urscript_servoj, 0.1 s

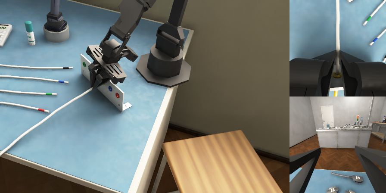R joints -7 -55 156 -53 -12 -130, 346 -471 1017, 100 4 -8, 5 -100 3, 66. L joints 29 -9 136 20 38 162, 306 281 805, 14 -32 -94, -56 -80 19, 6. Camera 943 528 1407, -73 -10 -68, -23 97 10
servoj([-0.1210, -0.9551, 2.7270, -0.9232, -0.2057, -2.2720]) # right
rq_move(0) # right
servoj([0.5147, -0.1628, 2.3783, 0.3502, 0.6640, 2.8254]) # left
rq_move(232) # left

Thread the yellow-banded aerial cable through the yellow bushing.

servoj([0.5134, -0.1629, 2.3784, 0.3548, 0.6645, 2.8244]) # left
rq_move(155) # left
